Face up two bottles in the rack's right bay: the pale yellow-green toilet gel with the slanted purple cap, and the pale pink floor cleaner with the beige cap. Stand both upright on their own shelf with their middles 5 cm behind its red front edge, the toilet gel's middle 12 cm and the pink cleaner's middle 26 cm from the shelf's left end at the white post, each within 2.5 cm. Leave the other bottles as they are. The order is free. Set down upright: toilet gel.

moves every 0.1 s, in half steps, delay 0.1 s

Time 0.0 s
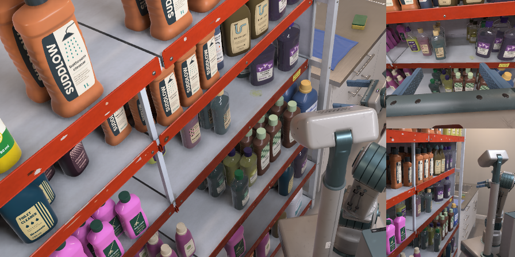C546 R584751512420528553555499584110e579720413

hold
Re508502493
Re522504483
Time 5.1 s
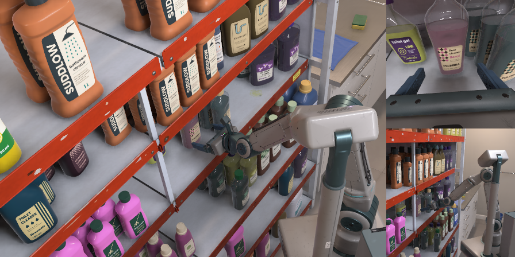C546 R470795523433538564569500572102e567717453

hold
R484500516
R465498532
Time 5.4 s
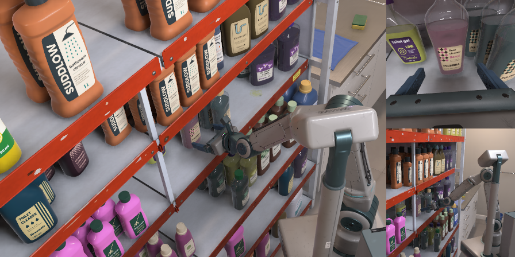C546 R470795524433538564569500572102e567717453

R453500546
R450500550
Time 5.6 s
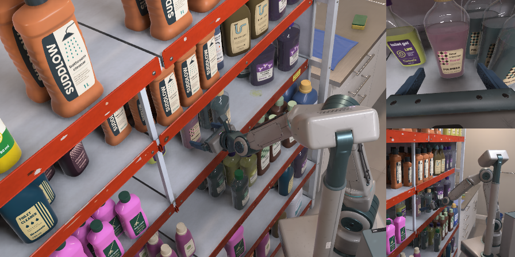C546 R466795528433538564569500572102e562719456

R452500549e451518524
R454500545
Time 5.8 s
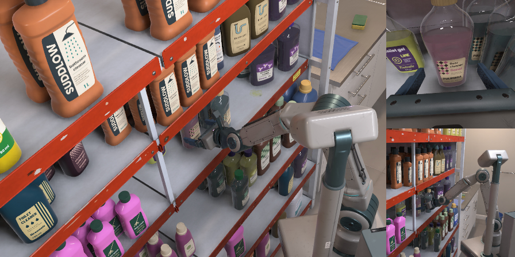C546 R462795532433538564569499572102e560720458

R459500537
R471500530
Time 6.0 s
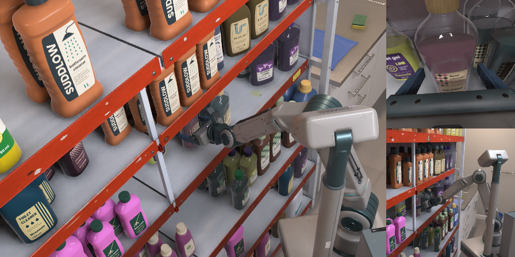C546 R455795537433538564569499572102e553722461

R485500518
R494500506
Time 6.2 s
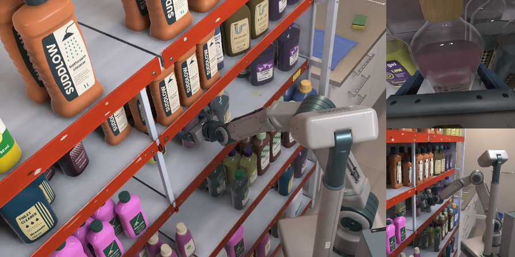C546 R453795540433538564569499572102e552723462

hold
hold
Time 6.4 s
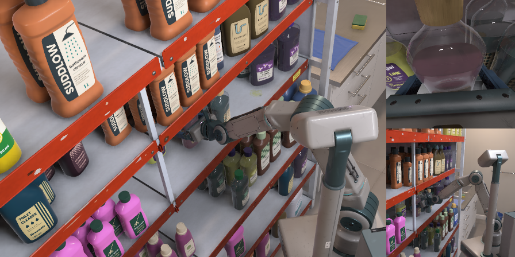C546 R452795541433538564569499572102e551724463

R500500500498500501460
R500500500498500501460
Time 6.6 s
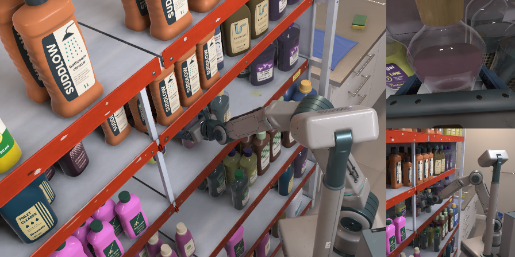C546 R452795540433538564569500572100e551723463

R502498499500500500460
R502500499500500500490
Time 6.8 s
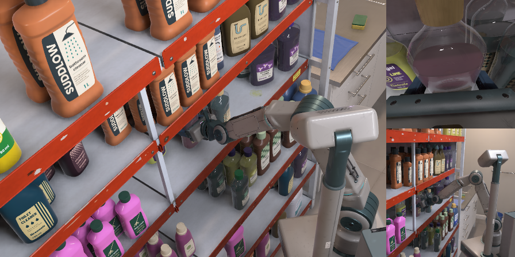C546 R452795540433538564569500572079e551723463

R503496498500500500490
R513486490500500500490
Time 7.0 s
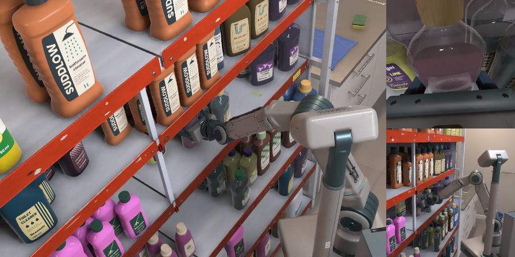C546 R452795540433538564569500572080e551723463

R527474480
R551474464
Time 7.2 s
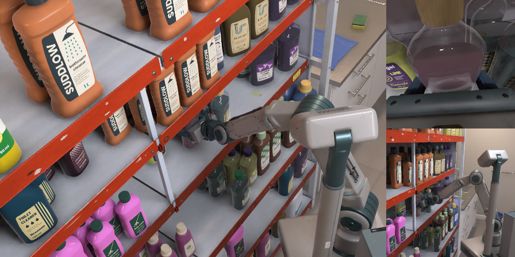C546 R454794539433538564569500572080e554722461

R569486451
R567496452
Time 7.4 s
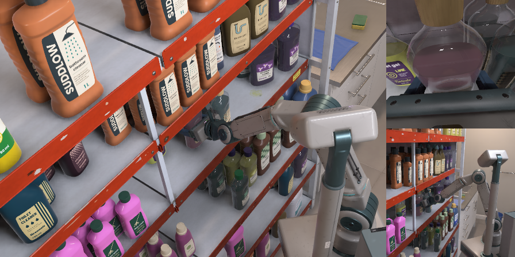C546 R458792537433538564569500572080e557721459

R552498463
R528498481
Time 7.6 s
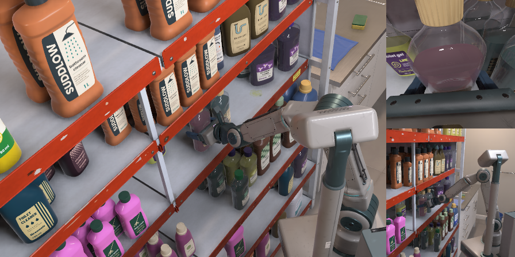C546 R466792530433538564569500572080e566718455

R510498494
hold
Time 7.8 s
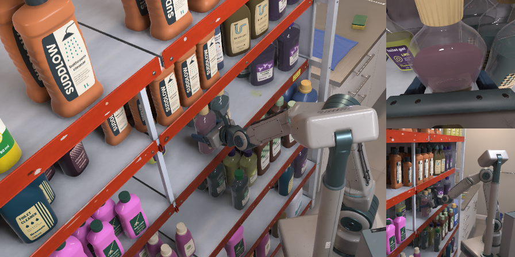C546 R469792529433538564569500572080e567717454

hold
R502502499
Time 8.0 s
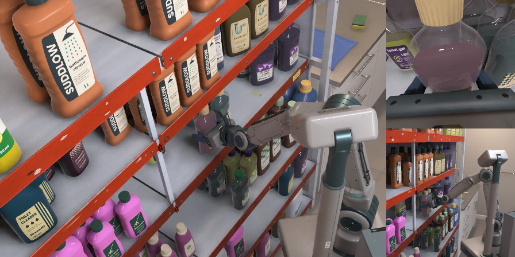C546 R469792529433538564569500572080e567717454

R502508499
R502514499
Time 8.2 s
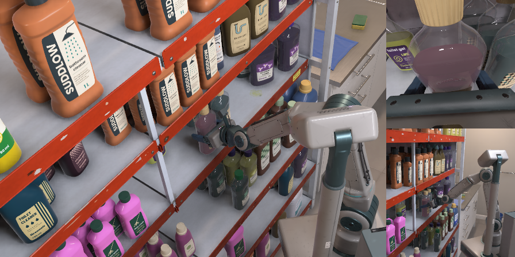C546 R469792529433538564569500572080e567717454

R502512499
R502506499
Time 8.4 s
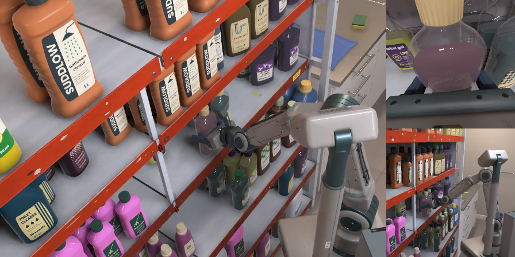C546 R469795529433538564569500572080e565718455

hold
hold
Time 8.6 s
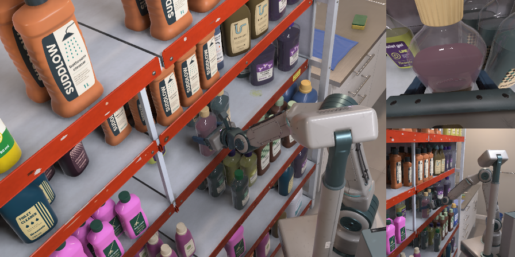C546 R469795529433538564569500572080e565718455

hold
R500498500500500500516
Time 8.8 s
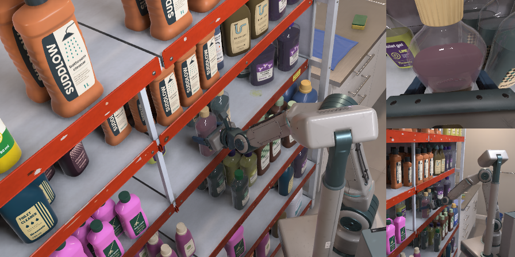C546 R469795529433538564569500572080e565718455

hold
hold
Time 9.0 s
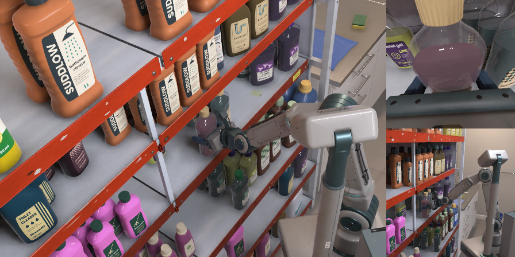C546 R468795529433538564569500572095e565718455

hold
hold
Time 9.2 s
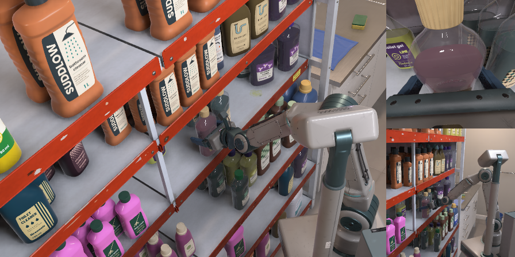C546 R469795529433538564569500572096e565718455

hold
R516500484
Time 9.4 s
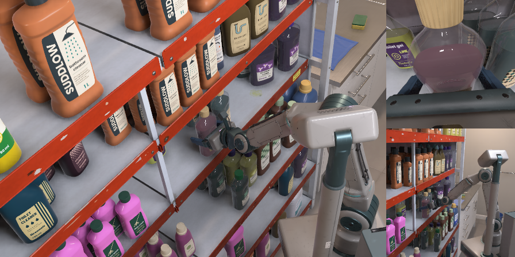C546 R469795529433538564569500572096e565718455

R531496466499500498500
R539490443
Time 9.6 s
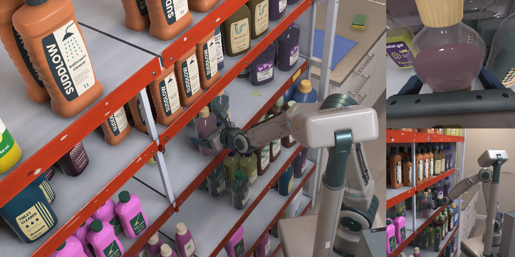C546 R469795528433538564569500572096e566717455

R532490431498498497500
R507494420498496497500
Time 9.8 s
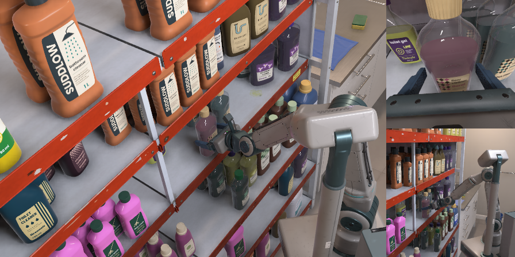C546 R475794521433539564569500572096e574716449

R479496415498494497500
R452500417499494498500
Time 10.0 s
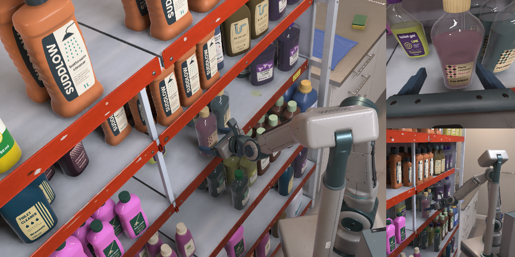C546 R475793512433540562568500573096e576715447

R432500426500492500500
R416504447500492500500
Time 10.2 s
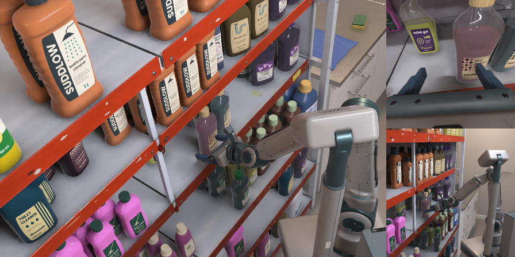C546 R469793504432540561566500575096e573715447

R410504471500494500500
R411506503501496502500
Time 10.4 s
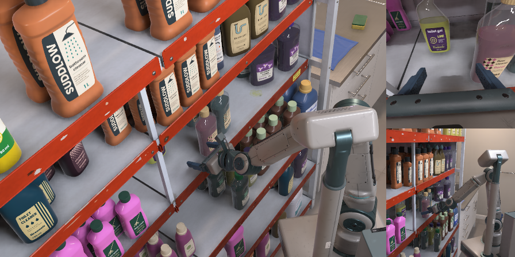C546 R460794499430540559564500577096e566717449

R418508526
R427508545502498503500e432524523
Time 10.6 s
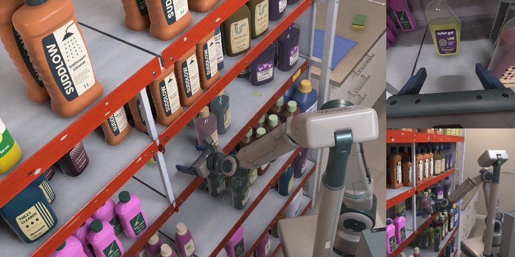C546 R451794499429540558563499577096e559719451

R435508551e439524522
R446506547502500503500
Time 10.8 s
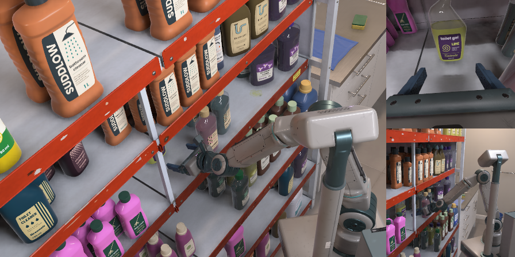C546 R445795503429539558563500577096e555720452

R461504536
R480500521
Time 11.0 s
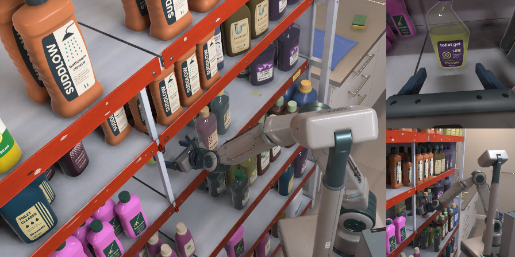C546 R438796509428538559563500577096e548724455

R493498508
R501498502
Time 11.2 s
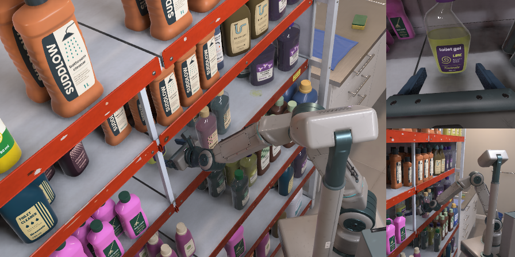C546 R436796510428538559563500577096e547724456

hold
R497500502500500500514
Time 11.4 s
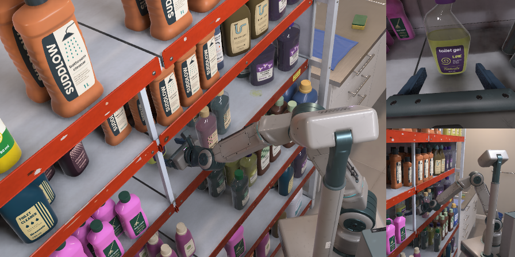C546 R436796510428538559563500577096e547724456

R483502514
R469504530
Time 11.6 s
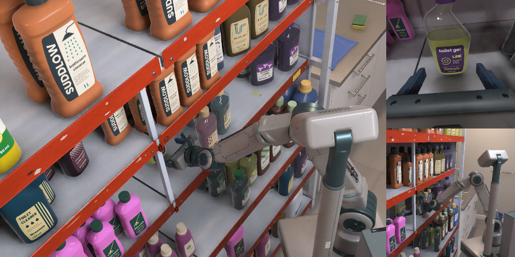C546 R436796511428538559563500578110e546725456

R455506542
R447504544
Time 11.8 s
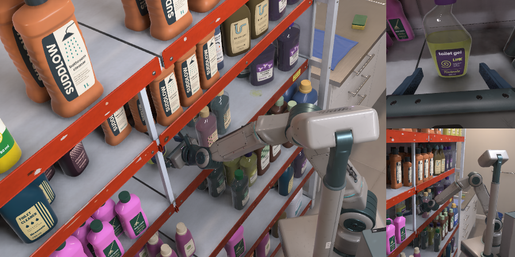C546 R432796514428538559563500577110e542727458

R449502543
R452500541
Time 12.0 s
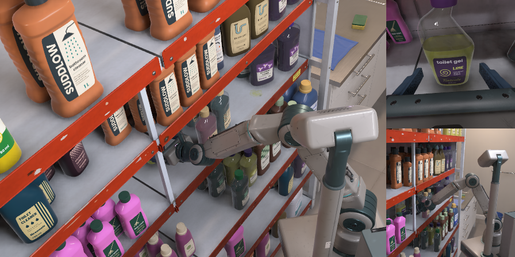C546 R426797519428538559563500577110e537730461

R460500535
R467500526
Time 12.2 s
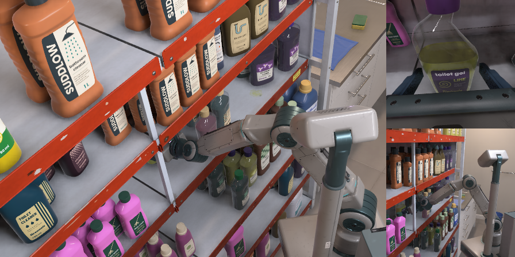C546 R421797523428538559563500578110e534733462

R481498515
R494498506
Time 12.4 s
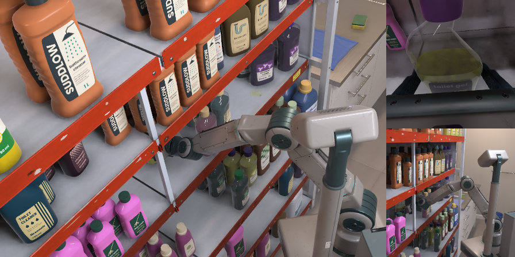C546 R418797525428538559563499577110e532734463

hold
hold
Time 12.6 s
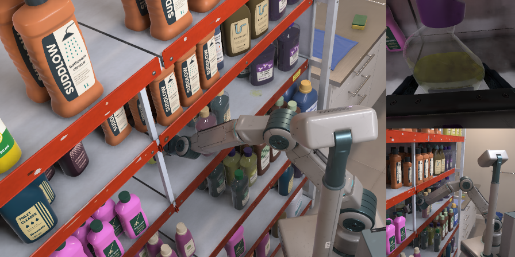C546 R417797526428538559563500578110e532734463

R500500500498500501460
R500500500498500501460
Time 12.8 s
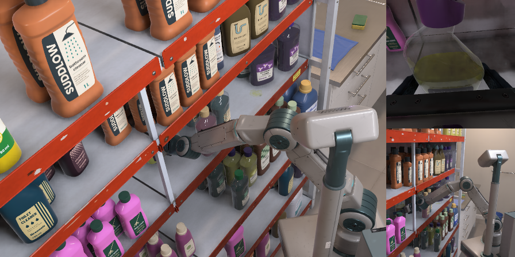C546 R418797526428538559563500578110e532734463

R500498500500500500460
R500498500500500500490
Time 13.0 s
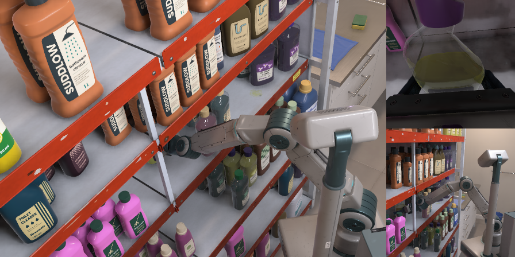C546 R418797526428538558563500578094e532734463

R503496498500500500490
R511484491500500500490
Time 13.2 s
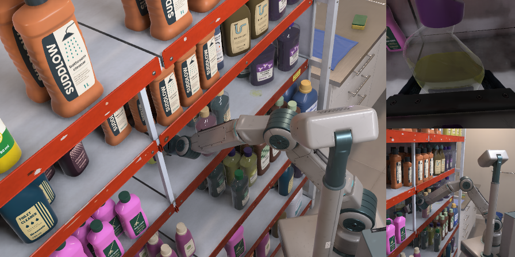C546 R418797526428538558563500578094e532734463

R524472482e525478479
R546472464e542466473
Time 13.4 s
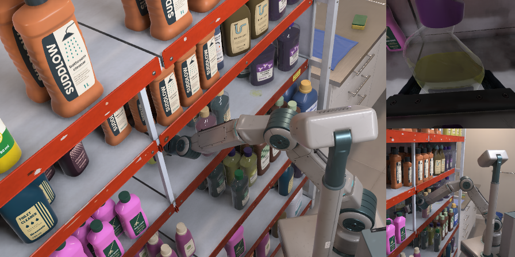C546 R419796525428538558563500578094e534732461

R565484449e554462473
R574494444e559462475
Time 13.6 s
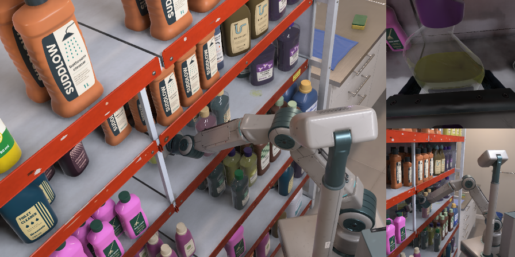C546 R424793520428538558563500578094e540728459

R575498443e559464475
R575500443e559468475
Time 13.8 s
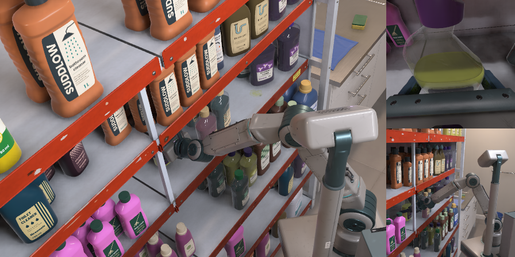C546 R432793515428538558563500578094e546725456

R572500445e557472474
R562498455502500499500e549478476
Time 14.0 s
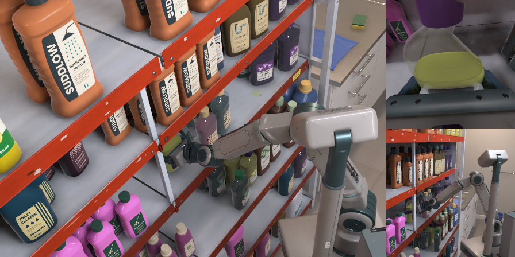C546 R439794509428538558563500578094e552722454

R547498466
R527498480
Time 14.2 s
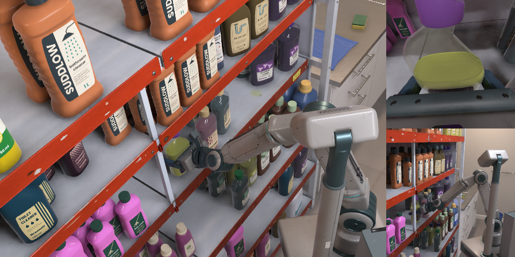C546 R445794505428538558563500578094e556720452

hold
hold
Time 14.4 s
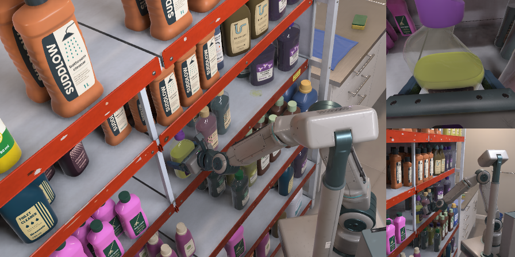C546 R448794503428538558563500578094e557719451

hold
R502504499
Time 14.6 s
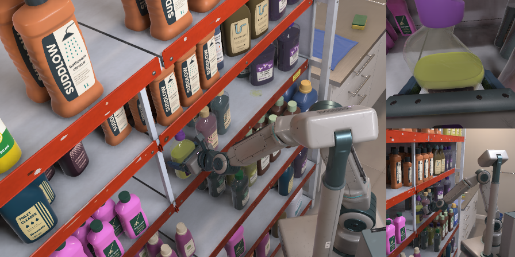C546 R447794503428538559563500578094e557719451

R502510499
R502514499
